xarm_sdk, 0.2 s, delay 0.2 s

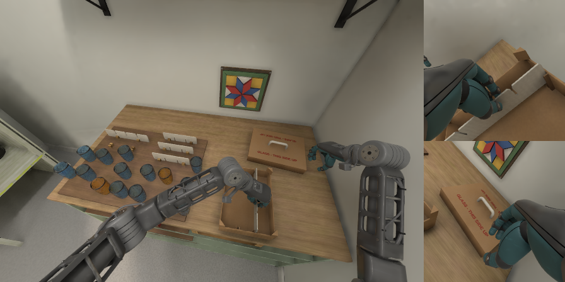R 665 -299 1035, 0 0 -100, 92 40 0, 34, tips 15 22 124, 23 71 125, 6 71 125, -10 41 67. L 491 -100 939, 6 -9 -99, 2 100 -9, 0, tips 16 -40 124, 24 -52 125, 5 -51 125, -10 -38 59. Base. Camera 235 19 1574, 62 16 -76, 24 -97 0
right.set_servo_cartesian([664.9, -299.5, 1034.8, -180.0, 0.2, 113.7])
right.set_gripper_position(301)
right.move_thumb(14.5, 22.0, 124.0)
right.move_index(23.3, 70.9, 125.4)
right.move_middle(6.5, 71.0, 124.9)
right.move_ring(-10.1, 40.5, 66.5)
left.set_servo_cartesian([490.7, -99.7, 939.3, -174.7, 3.7, 179.1])
left.set_gripper_position(0)
left.move_thumb(16.4, -39.7, 123.5)
left.move_index(24.4, -52.4, 124.5)
left.move_middle(4.6, -50.6, 125.5)
left.move_ring(-10.1, -38.1, 58.8)
base.move(0.0, 0.0, 0.0)

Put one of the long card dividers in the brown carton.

right.set_servo_cartesian([665.1, -299.5, 1034.9, -180.0, 0.2, 113.7])
right.set_gripper_position(302)
right.move_thumb(14.6, 21.8, 124.0)
right.move_index(23.3, 71.1, 125.4)
right.move_middle(6.4, 71.1, 124.9)
right.move_ring(-10.1, 40.5, 66.6)
left.set_servo_cartesian([491.2, -99.9, 916.5, -174.7, 3.8, 179.2])
left.move_thumb(19.3, -67.3, 110.5)
left.move_index(20.6, -39.7, 118.4)
left.move_middle(5.1, -35.3, 116.4)
left.move_ring(-10.1, -38.1, 58.7)
base.move(-0.1, 0.0, 0.0)
